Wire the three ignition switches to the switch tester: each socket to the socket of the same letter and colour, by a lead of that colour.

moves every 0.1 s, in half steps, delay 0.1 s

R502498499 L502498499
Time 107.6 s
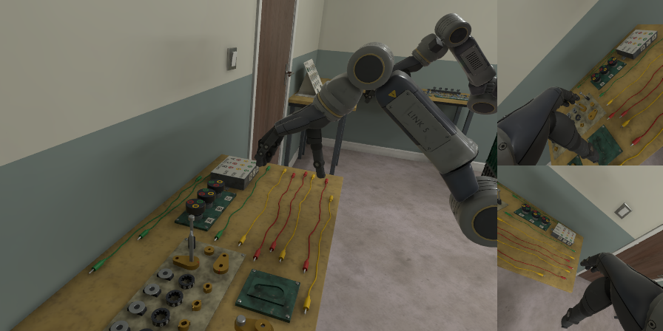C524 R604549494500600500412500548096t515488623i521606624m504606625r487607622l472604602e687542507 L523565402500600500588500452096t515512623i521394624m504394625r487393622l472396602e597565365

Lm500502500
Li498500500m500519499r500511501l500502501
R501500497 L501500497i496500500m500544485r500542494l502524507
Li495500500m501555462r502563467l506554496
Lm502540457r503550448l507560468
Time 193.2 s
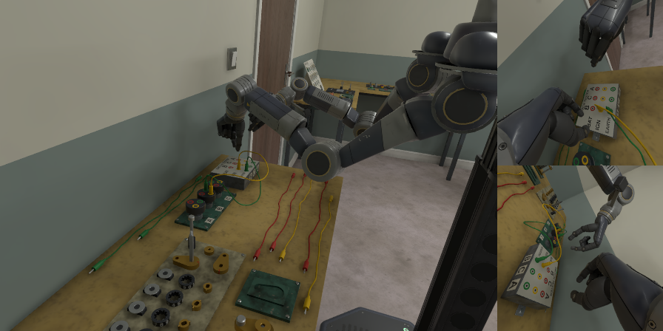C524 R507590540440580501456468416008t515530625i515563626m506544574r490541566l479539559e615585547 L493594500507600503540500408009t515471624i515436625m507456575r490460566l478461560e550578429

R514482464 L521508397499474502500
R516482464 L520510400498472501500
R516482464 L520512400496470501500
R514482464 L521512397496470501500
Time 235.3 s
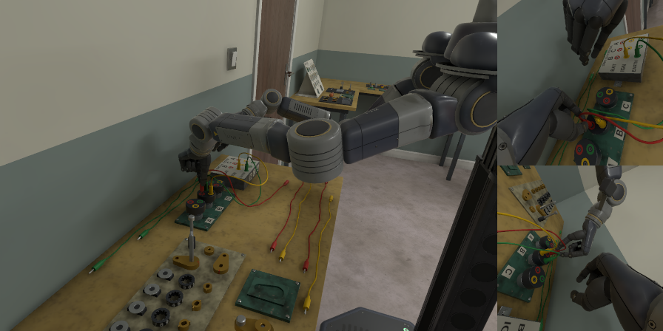C524 R477595497440580501456468416008t515530624i515563626m507543574r490540566l478539559e589585521 L468609467506600504549500413000t515463625i516445626m506455564r490458557l479459552e530550385

L505518496
L505520496
L505520494
L505522494
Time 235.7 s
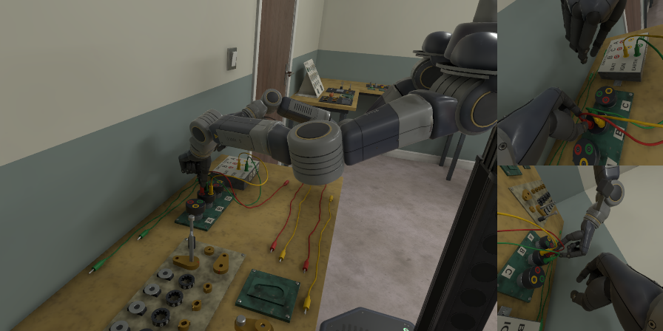C524 R477595496440580501456468416008t515530624i515563626m507543574r490540566l478539559e589585521 L468610466505600504550501413000t515463624i516445625m506455564r490458557l479459552e530551385

L505524494
L505526494
L505524496
L503518497e499498504
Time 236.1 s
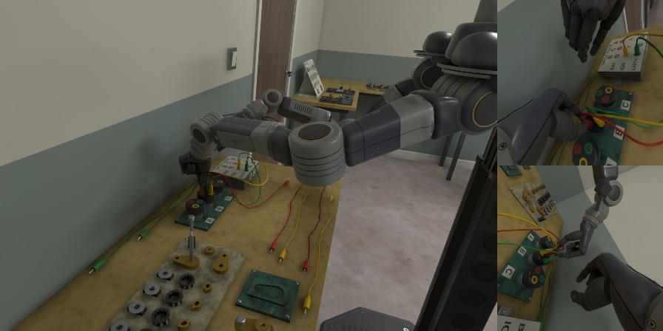C524 R477595497440580501456468416008t515530624i515563626m507543574r490540566l478539559e589585521 L468611466505600505550502413000t515463624i516445625m506455564r490458557l479459552e530552385

L504512499
L502506499
L501502502
L502500501
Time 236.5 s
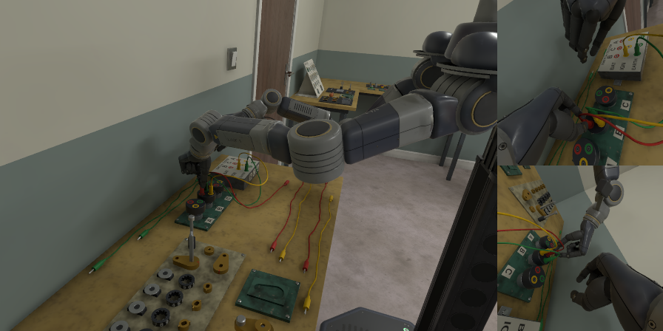C524 R477595497440580501456468416008t515530624i515563626m507543574r490540566l478539559e589585521 L468611466506600504549501413000t515463624i516445625m506455564r490458557l479459552e530550385

hold
hold
L503508497t500493498i501508498
L505514496
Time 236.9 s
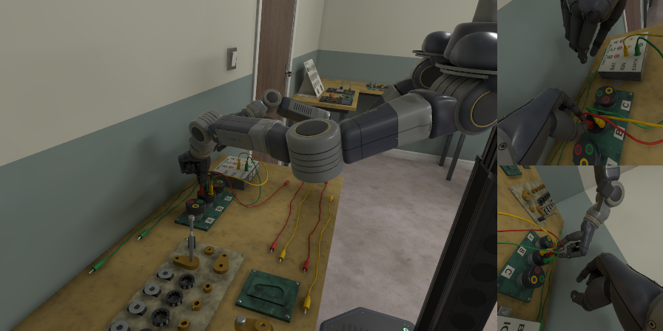C524 R477595496440580501456468416008t515530624i515563626m507543574r490540566l478539559e590585521 L468610467506600504549500413000t515463624i516445626m506455564r490458557l479459552e530550386

L506518494
L506524494
L506528494
L506530492
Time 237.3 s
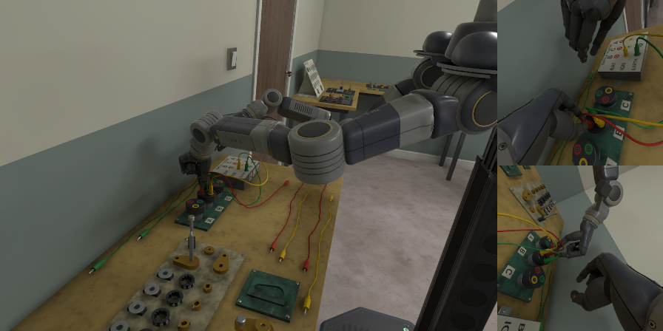C524 R477594497440580501456468416008t515530624i515563626m507543574r490540566l478539559e590585521 L468611466505600505550502413000t515463624i516445626m506455564r490458557l479459552e530551385

hold
L505522494
L504524493
L505524490
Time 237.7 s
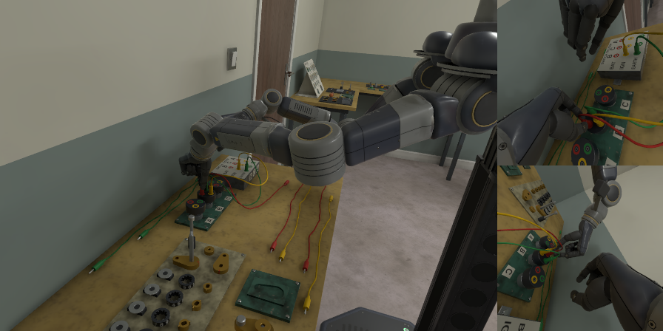C524 R477595497440580501456467416008t515530624i515563626m507543574r490540566l478539559e589585521 L468612466505600505549502413000t515463624i516445626m506455564r490458557l479459552e530552385

L508522491
L508524493
hold
L507522496
hold
L506522494
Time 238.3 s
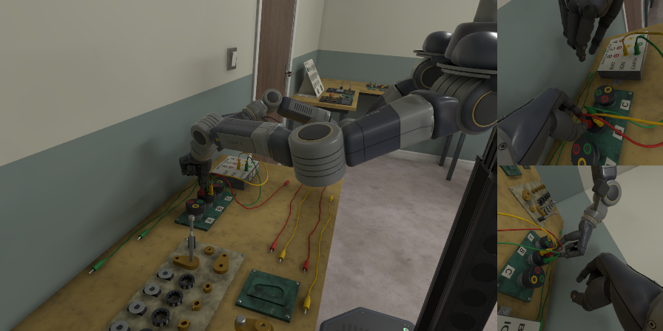C524 R477594497440580501456468416008t515530624i515563626m507543574r490540566l478539559e589585521 L468612466505600505550502413000t514463624i516445626m506455564r490458557l479459552e530552385

L505516494
L503508497
L500502500
L500496500
L500494500
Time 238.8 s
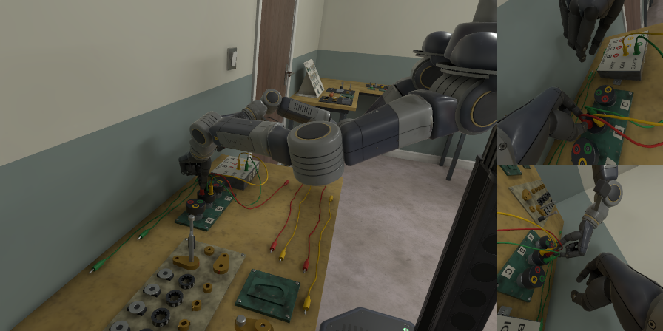C524 R477595497440580501456468416008t515530624i515563626m507543574r490540566l478539559e589585521 L468611466506600504549500413000t515464625i516446626m506455564r490458557l479459552e530551386

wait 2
Ri500501500 Lt501494498i501505498
L502496499t500498499i500502499
Lt500501500i500499500
Lt500502500i500498500
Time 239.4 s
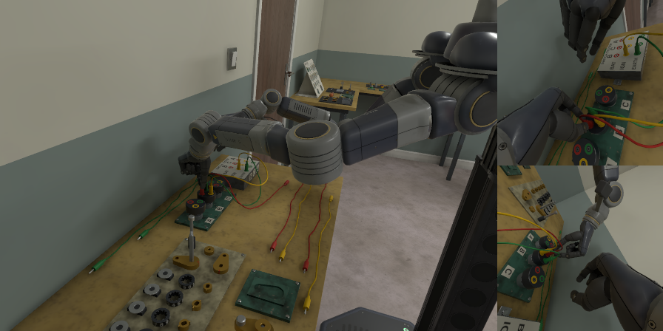C524 R477595497440580501456468416008t515530624i515564626m507543574r490540566l478539559e590585521 L468611466506600504549500413000t515465625i516446626m506455564r490458557l479459552e530551386

Lt500503500i500496500
Lt500504500i499495500
Lt500504500i499492500m500500502r500501504l500501503
Li499494500m500503505
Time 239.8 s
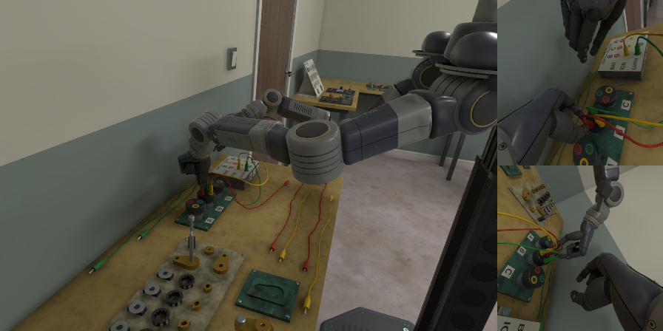C524 R477595496440580501456468416008t515530624i515564626m507543574r490540566l478539559e590585521 L468611466506600504549500413006t515469625i516440626m506455565r490458558l479459553e530551386

Lm500501507
Lr500500502l500500502
R507498502500502500500 L502496499m500499504r500500502
R528502508497512497500 L494486495r500500502l500500502
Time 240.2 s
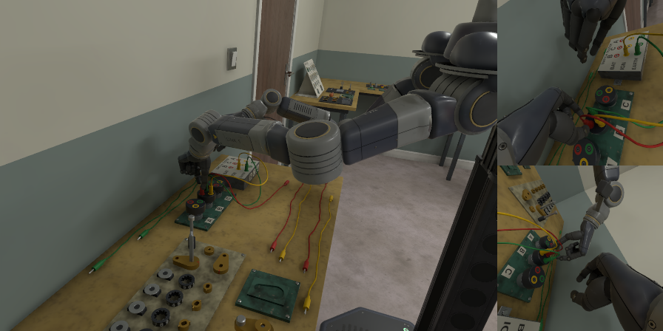C524 R477595497440580501456468417008t515530624i515564626m507543574r490540566l478539559e590585521 L468611466506600504549500413009t515470625i515436626m506457571r490459562l478460556e530551386

R551506516491524492500 L487472491m500500502r500500502
R561506521488530489500 L488458489502502506500t500499500r500500502l501500502
R561506523488532489500 L496450487503508510500r500500502e497478484
R558506520490534488500 L507448488504512513500
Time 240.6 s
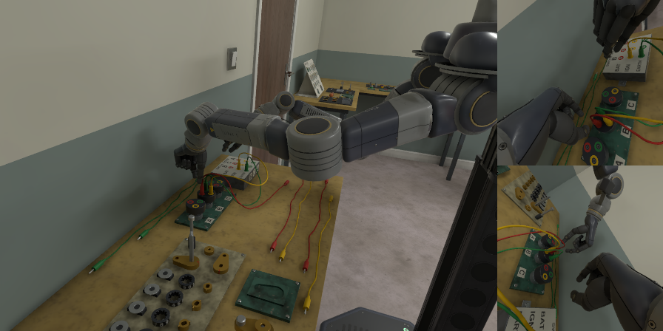C524 R489596501447585506437466431008t515530624i515564626m507543574r490540566l478539559e601593518 L465603464502600504547503412008t515470625i515436626m507457574r490459565l479460558e529547383

R556506519490534486500 L516452491505514517500r500501501l500500501
R553506517488534487500 L525460494505514517500r500501501
R551506518488534487500 L530466495505514517500l500501501
R549506518488532487500 L534470494505516517500
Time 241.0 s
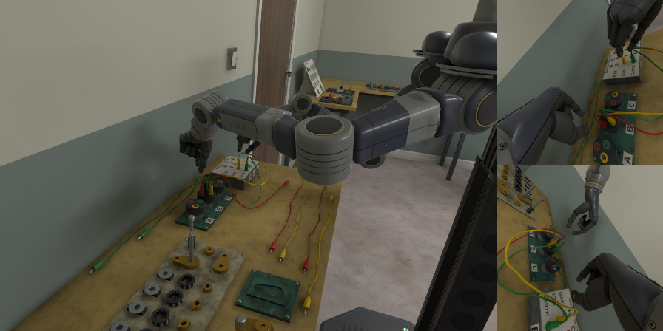C524 R501598505458590511418467453008t515530624i515564626m507543574r490540566l478539559e610598514 L469593463490599509536512408008t515469625i515436626m507457574r490460566l478461559e532546374

R549506516490532488500 L536474493505516517500
R549506516490534488500 L536476493505514517500e520506463
R547504517488534487500 L537478491505514517500e521506464
R548504519488534487500 L537480491505516517500e524514468
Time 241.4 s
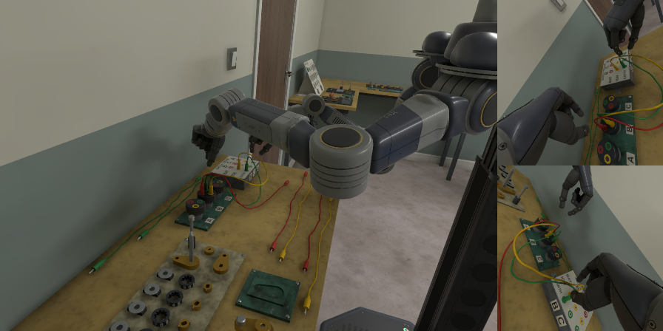C524 R511600509468594513407472475008t515530624i515564626m507543574r490540566l478539559e615601511 L475589461479597514525519405008t515469625i515436626m507457574r490460566l478461560e536548368

R549506518490532486500 L536480493505516517500e524514470
R549508518490532486500 L536480493505514517500e523514472
R549508518488534489500 L538480493505514517500e525518473
R550512520488534489500 L539480492505516517500e527518473
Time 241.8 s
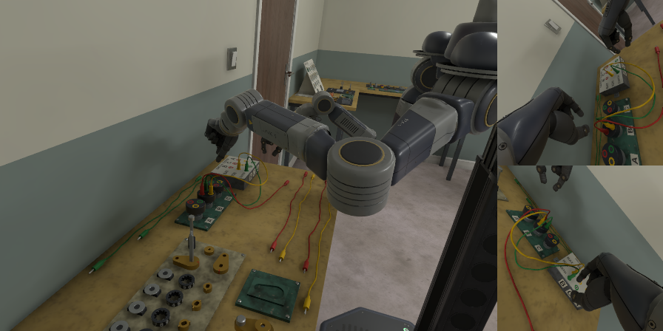C524 R524601513481598510402480505008t515530624i515564626m507543574r490540566l478539559e621602508 L483584459467592522509526404008t515469625i515436626m507457574r490460566l478461560e543551359

R550516520490532486500 L539480490505516517500e528516475
R550524520490532486500 L539480490505514517500e528518477
R549532518490534486500 L541480492505514517500e529518479
R545546518490532488500 L541480492505514515500e528518481
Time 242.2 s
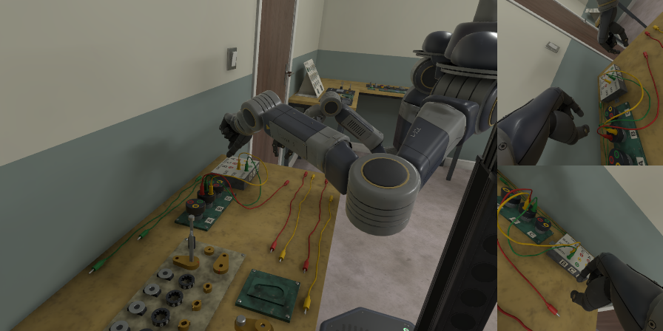C524 R533606517491599506405490528008t515530624i515564626m507543574r490540566l478539559e625603506 L490580458458586529496530405008t515469625i515436626m507457574r490460566l478461560e548554354

R536556514491528490500 L538480493504512513500e524514484
R524554509494518494500 L532482495503510511500e521512487
R512546505 L525488494502508508500e516508491
R505526503 L514494498501504504500e507504496
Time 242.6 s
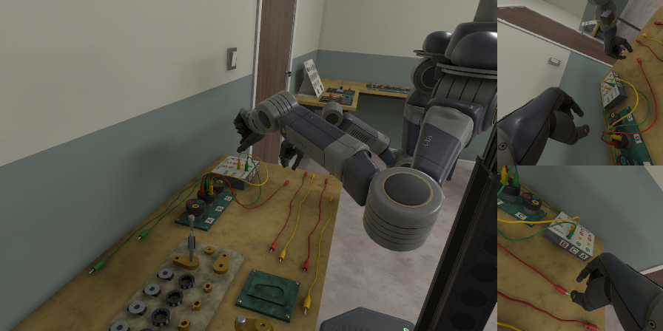C524 R540617519498600501411498545008t515530624i515564626m507543574r490540566l478539559e633604503 L497575456453581535484532406008t515469625i515436626m507457574r490460566l478461560e554557350

Le501500498
L502498501
hold
hold
hold
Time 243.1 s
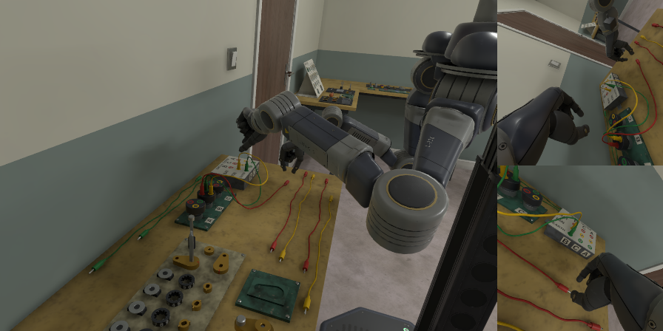C524 R540620519498600501411498545008t515530624i515564626m507543574r490540566l478539559e635604502 L498575456452580536483532407008t515469625i515436626m507457574r490460566l478461560e555557349

R501516496
R498534492
R498542492
R499538496
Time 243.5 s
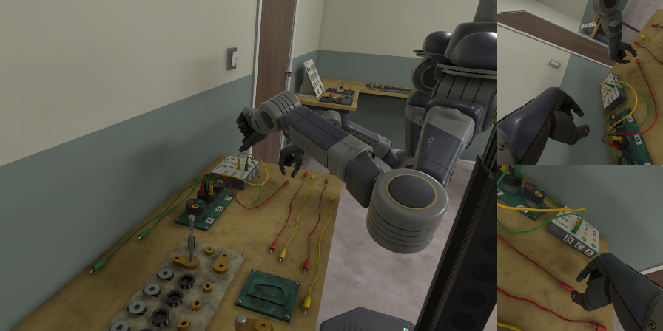C524 R540626518498600501411498545008t515530624i515564626m507543574r490540566l478539559e637604502 L498575456452580536483532407008t515469625i515436626m507457574r490460566l478461560e555557349

R501530498
R502520499
R502510501
hold
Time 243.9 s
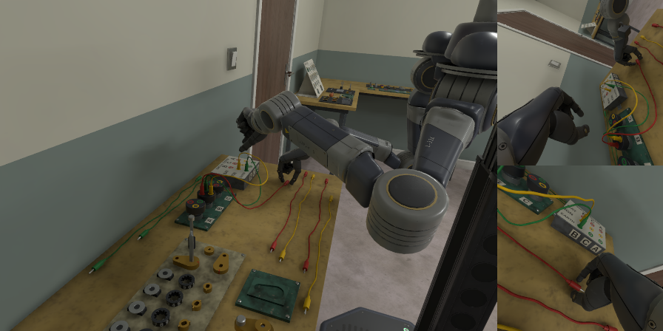C524 R540630518498600501410498545009t515530624i515564626m507543574r490540566l478539559e639604501 L498575456452580536483532407008t515469625i515436626m507457574r490460566l478461560e555557349

R502502501499502498500
Rt499499500
R502502501500500500500
R502502501
